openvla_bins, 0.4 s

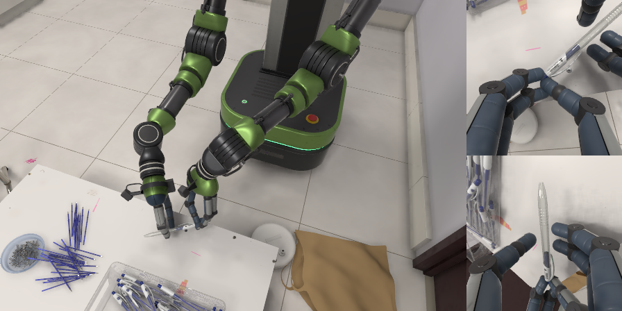R -173 190 779, 15 92 35, -15 -33 93, 19, tips 0 -18 146, 12 17 146, -12 17 146. L -91 174 793, -12 94 33, -80 -29 53, 0, tips 0 4 144, 12 -9 146, -12 1 143. Camera 1054, 3 -61 -79

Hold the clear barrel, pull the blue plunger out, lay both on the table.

128 129 130 128 130 127 27 128 130 128 128 127 128 128 127 128 128 128 128 128 128 128 0 128 129 129 128 128 127 128 128 128
